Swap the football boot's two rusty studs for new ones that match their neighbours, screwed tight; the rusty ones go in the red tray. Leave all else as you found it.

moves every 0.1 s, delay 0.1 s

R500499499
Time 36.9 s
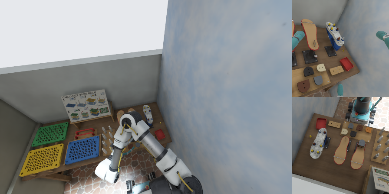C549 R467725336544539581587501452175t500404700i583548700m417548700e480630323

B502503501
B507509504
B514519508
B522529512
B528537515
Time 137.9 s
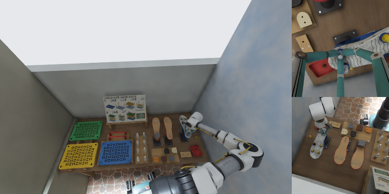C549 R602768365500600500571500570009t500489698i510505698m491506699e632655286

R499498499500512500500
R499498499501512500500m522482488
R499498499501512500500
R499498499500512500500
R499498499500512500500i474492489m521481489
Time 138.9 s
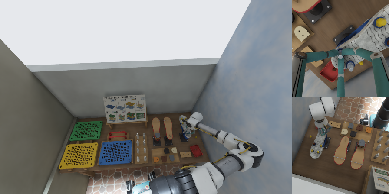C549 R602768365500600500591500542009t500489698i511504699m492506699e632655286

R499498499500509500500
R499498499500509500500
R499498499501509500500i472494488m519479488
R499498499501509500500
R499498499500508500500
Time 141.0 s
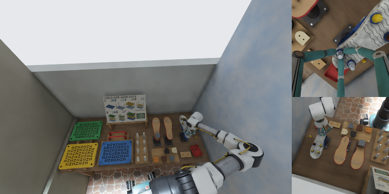C549 R602767365500600500594500533020t500483699i515507699m487510699e632655286

R500485501501502500500
R504478511501511500500t500499501
R509476525500522500500i500501501
R515482542500537500500t500499500
R519490554500547500500e484563525
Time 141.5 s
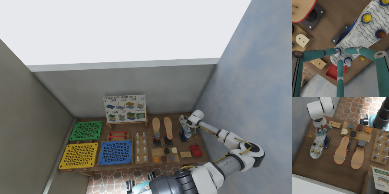C549 R604762369500600500597500523025t500481700i516509699m484509699e632655287

R520498556500550500500e476566533
R518502551500547499500e471557536
R512509536500539499500e474543529
R507516522500530499500e480529520
R503519509500521499500
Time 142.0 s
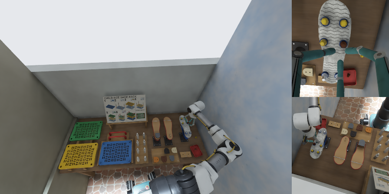C549 R611761390499600500591501458025t500480699i516510700m484509699e623679298

R501517502501514499500
R500511499
R499505498501503499500
hold
hold
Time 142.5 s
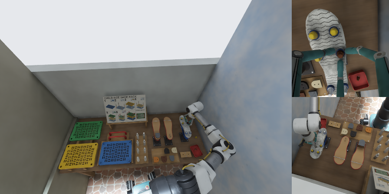C549 R613768392500600500580500440025t500480699i516510700m484509699e620683300

hold
Rt500502500i497498499m501499500
R500498499t500504500i495497499m503498500
Ri495497500
Rt500504500i496498500m503498500
R499498499t500504500i497498500m503498500
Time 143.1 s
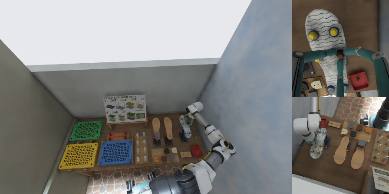C549 R613768392500600500580500440018t500484699i512507699m486508699e620683300

Rt500504501m503498501
Rt500501500m501500500
Rt500504498i493496497m506497498
Rt500508496i487492495m511494495
Rt500511496i485491493m513492494
Ri485491493m513492494
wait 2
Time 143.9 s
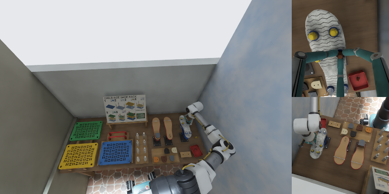C549 R613768393500600500580500440010t500488699i510506699m490506698e620683300

R499497498500491500500
R499497498500481500500
R499497499500474500500
R499497498500473500500
R499497498500476500500t500507498i490492496m511496497
R499497498500479500500m512497496
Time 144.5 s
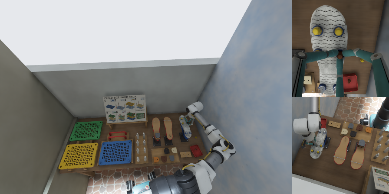C549 R613768393500600500592500462010t500488699i508507698m489504698e620683300

R499497498500483500500t500508497i491490496m513498496
R499497498500486500500t500509497i490488495m515497495
R499497498500489500500t500511496i489486494m517497494
R499497498500490500500i488485493m519497493
R499497498500491500500m519498493
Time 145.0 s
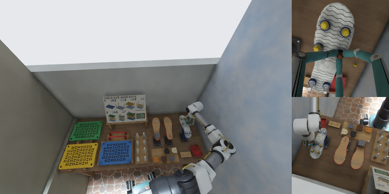C549 R612768392500600500599500486010t500488699i507508699m488503699e620683300

R499497498500492500500i489484493
R499497497500492500500
R499497497500492500500i491483494m520500493
R499497497500492500500
R499497497500491500500i491482493m521501493
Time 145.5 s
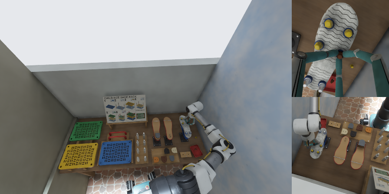C549 R612768392500600500600500498010t500488698i507508699m488503698e620682300

R499497498500490500500
R499497498500489500500i491481493m521501493
R499497498500486500500
R499497498501483500500
R499497498501480500500
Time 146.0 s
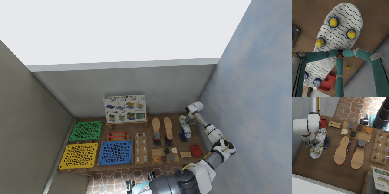C549 R612768392500600499599500512009t500488698i509505699m490506698e620682301

R499497499501476500500i484489493m511493495
R499497500500471500500i482491493m508491496
R498497500500465500500i481492493m507490496
R498497500500461500500
R498498499500459500500
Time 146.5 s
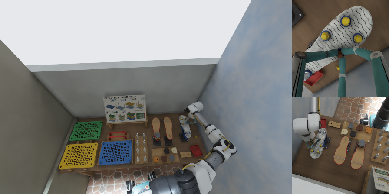C549 R613767392500600500588500548010t500488699i511503699m494509698e620682301

R499498498500462500500m511490495
R499498498500468500500
R499498498500480500500
R499498498500490500500
Rt500512496i484490493m511489495
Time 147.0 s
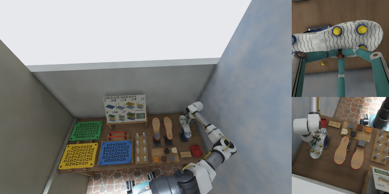C549 R612767393500600500554500584010t500488699i510504699m492508698e620681301

hold
hold
R499498498500493500500t500507498i489494496m505492498
R499498498500486500500i490495496m504492498
R499498498500476500500t500507498
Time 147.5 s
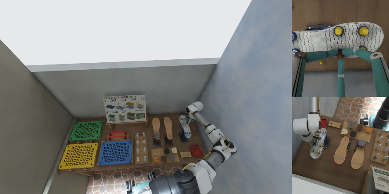C549 R612767393500600500548500588010t500488699i510505699m491507698e620681301

R499498498500467500500
R499498498500457500500i491493496m506492497e500495501
R500498498500448500500t500508497i490492496m508492496
R500498498500439500500t500509496i489491495m510492495
R500498498500432500500
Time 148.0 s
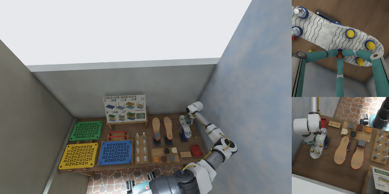C549 R612767393500600500493500600010t500488699i509506699m489505698e621679301

R500498498500428500500t500510497i489491495
R500498498500426500500
R500498498500425500500
R500498499500425500500
R500498499501425500500
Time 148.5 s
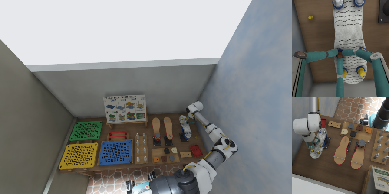C549 R613767392500600499410500543010t500488699i509505699m490506698e621678301

R500498499501425500500
R500498499501425500500
R500498499500425500500
R500498500500425500500
R499498500500425500500
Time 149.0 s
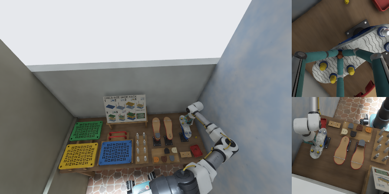C549 R613767392500600500420500439010t500488699i509506699m489506698e622677301

R499498500500425500500
R499498499501428500500t500507497i492492496m508494497
R499498499501445500500t500502499i497497499m503498499
R498498499501464500500t500499500i501500500m499500500
R498498499500482500500t500499500i501501500m499500500
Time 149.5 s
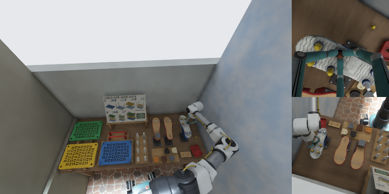C549 R613767393500600500506500400011t500487698i509506699m488506698e622677302

Rt500498500i502501500m499501500
Rt500498500i502500500m498501500
Rt500497500i503501500m497502500
Rm499501500
Rt500498500i504502500
R499498498500507500500t500498501m499501501
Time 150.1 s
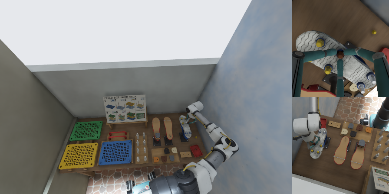C549 R613767393500600500516500401020t500483699i513509699m485508699e622677302

R499497498500520500500i503501500e499499502
R499496499500537500500
R500495499500554500500t500499500
R500495499500566500500m499500500
R499497498500572500500
